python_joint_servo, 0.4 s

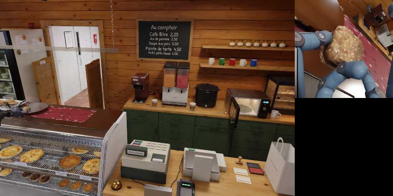R joints 17 2 134 0 -60 90, 479 -147 1362, 93 -29 -24, -29 -96 0, 56, tips 0 -35 145, 86 0 147, -1 38 148, 21 0 94. Torso joints 665. Base. Camera -1245 -1113 2126, 93 -9 -37, -9 -100 1
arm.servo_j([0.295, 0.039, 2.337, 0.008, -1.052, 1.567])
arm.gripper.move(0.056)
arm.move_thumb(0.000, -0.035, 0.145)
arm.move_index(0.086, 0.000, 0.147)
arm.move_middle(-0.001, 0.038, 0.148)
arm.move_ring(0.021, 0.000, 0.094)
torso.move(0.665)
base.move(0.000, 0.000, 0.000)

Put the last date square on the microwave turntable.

arm.servo_j([0.296, 0.040, 2.337, 0.004, -1.053, 1.569])
arm.gripper.move(0.041)
arm.move_thumb(0.000, -0.031, 0.144)
arm.move_middle(0.000, 0.032, 0.147)
arm.move_ring(0.020, 0.000, 0.094)
base.move(-0.006, -0.065, 0.002)
